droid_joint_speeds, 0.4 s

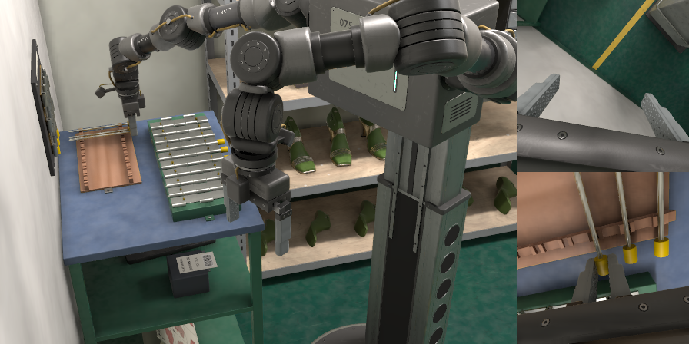R joints 40 69 -97 23 -45 38 -92, 234 -834 42, 0 0 -100, -45 -89 0, 15. L joints 121 14 -123 79 -72 34 151, 601 185 414, 0 0 -100, 0 100 0, 110. Torso joints 882. Base. Camera 1184 882 1105, -54 -64 -54, -75 66 -2

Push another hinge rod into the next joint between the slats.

[-0.71, 0.68, 0.65, 1.40, 0.36, -0.56, 0.52, 0.93, 0.00, -0.01, -0.01, -0.02, 0.00, 0.01, -0.01, 0.00, -0.001, 0.000, 0.000, 0.000]
